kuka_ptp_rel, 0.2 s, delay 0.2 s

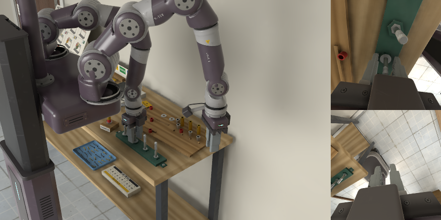R joints 42 40 10 116 0 15 -22, 320 -420 979, 0 1 -100, -34 -94 0, 20. L joints -39 73 11 106 1 -11 -42, 290 1 788, 0 0 -100, -99 -16 0, 33. Torso joints 836. Base. Camera -435 -1180 1749, 51 69 -52, 80 -60 0

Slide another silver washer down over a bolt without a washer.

R: PTP_REL {A1 -0.14, A2 0.01, A3 -0.03, A4 -0.05, A5 -0.16, A6 0.08, A7 0.30}
L: PTP_REL {A1 3.96, A2 -5.68, A3 -1.02, A4 3.20, A5 -4.11, A6 3.43, A7 5.83}
